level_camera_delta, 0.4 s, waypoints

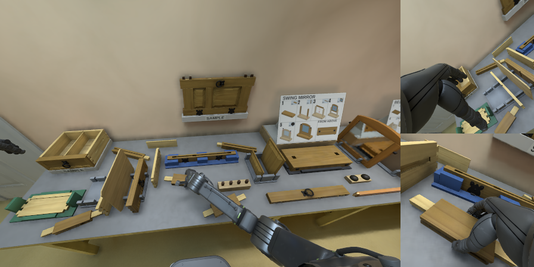R -78 698 365, -34 94 1, 3 0 100, 54, tips 14 8 105, 18 74 105, 3 74 105, -10 73 102, -23 76 92. L -492 285 184, 0 100 0, 9 0 -100, 81, tips 13 10 103, 18 -89 104, 3 -90 105, -11 -90 102, -24 -88 86. Base. Head -5 43. Camera 715, 0 68 73, 100 0 0

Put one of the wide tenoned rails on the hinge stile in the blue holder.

R500474501500500500485t499523496i500486499m500494499r500497500l500498501 L500500500500500500500 B500500500
